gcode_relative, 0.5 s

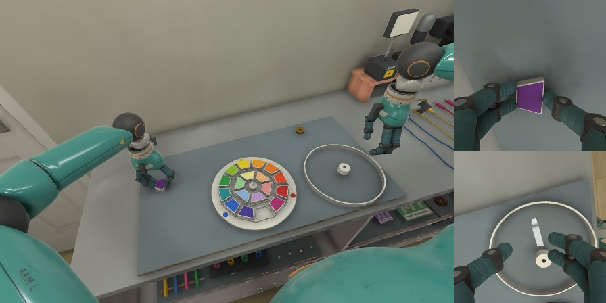R 385 -378 119, 0 0 -100, -94 34 0, 42, tips 0 -30 146, 12 29 147, -12 29 147. L 586 230 34, 0 1 -100, -42 -91 -1, 29, tips 0 23 146, 12 -23 147, -12 -23 146. Base. Camera 117 127 591, 65 -19 -73, -37 -93 -9

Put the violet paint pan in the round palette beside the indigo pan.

T2 G91 G1 X-19.2 Y-21.6 Z9.3 A0.0 B0.0 C-6.6 S12.9
T2 M100 (thumb) 0.0 -2.5 -0.6
T2 M100 (index) 0.0 2.7 -0.5
T2 M100 (middle) 0.0 2.7 -1.1
